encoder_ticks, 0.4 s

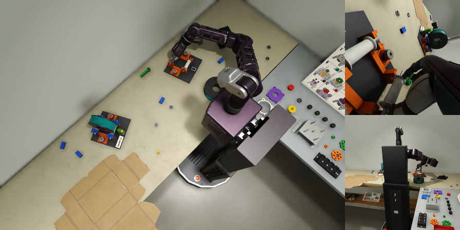R joints 49 49 -54 86 101 -64 -98, 523 -167 74, 42 15 -89, -32 95 0, 35, tips 12 7 105, 13 71 105, 5 38 53, -9 36 47, -18 35 43. Torso joints 692. Base. Camera -3 358 1305, 21 -20 -96, -70 -71 -1
2600,2603,1439,3023,3193,1325,932,35,12,7,105,13,71,105,5,38,53,-9,36,47,-18,35,43,692,0,0,2048

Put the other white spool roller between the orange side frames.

2590,2595,1438,3008,3192,1332,917,19,14,24,103,14,53,103,5,37,54,-9,36,47,-18,35,43,692,0,0,2048
